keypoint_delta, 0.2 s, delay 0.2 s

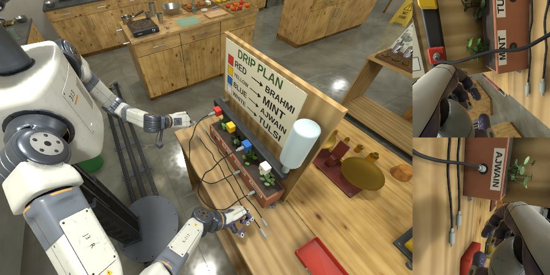R 118 794 203, 65 64 -40, 53 0 85, 12, tips 17 28 106, 18 67 108, 6 44 74, -10 40 66, -21 39 59. L -144 701 687, 4 65 76, -100 1 5, 12, tips 18 -28 106, 17 -66 108, 6 -43 74, -10 -40 66, -22 -39 60. Base. Camera 885, -4 77 64, 100 5 0

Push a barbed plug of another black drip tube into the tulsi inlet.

R559514519452500460473500453t500500500i500500500m500500500r500500499l500500500 L548569533441500485448500506t500500500i500499500m500499500r500500500l500500499 B500500500
